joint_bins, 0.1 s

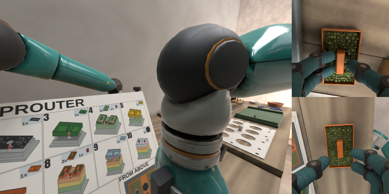R joints 86 39 -82 125 -105 84 70, 300 -39 86, 0 0 -100, -83 -56 1, 31, tips 0 -25 146, 12 23 147, -12 23 147. L joints 91 31 -93 44 -78 70 -15, 617 162 40, 0 0 -100, 70 -71 0, 17, tips 0 18 145, 12 -16 147, -12 -16 147. Torso joints 468. Base. Camera 201 4 313, 98 5 -20, 5 -100 0

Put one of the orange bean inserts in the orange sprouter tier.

128 128 128 128 128 128 128 63 128 128 128 128 128 128 128 128 128 128 128 128 127 128 128 128 18 128 127 128 128 129 128 128 129 128 128 128 128 128
